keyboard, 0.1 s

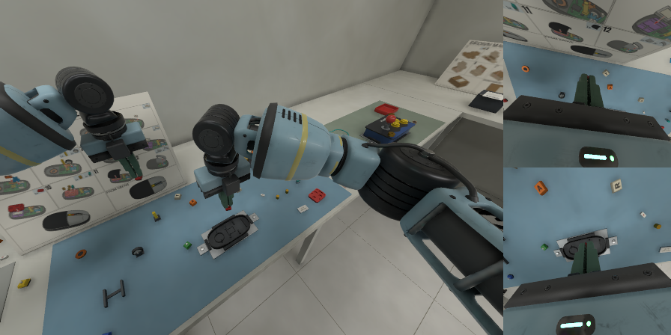R -63 375 274, -2 100 -1, 84 2 55, 3. L -304 328 335, -1 100 0, 84 0 55, 3. Base. Head 0 43. Camera 458, 0 68 73, 100 0 0

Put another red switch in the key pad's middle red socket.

L> x1 B -10 17 0.8
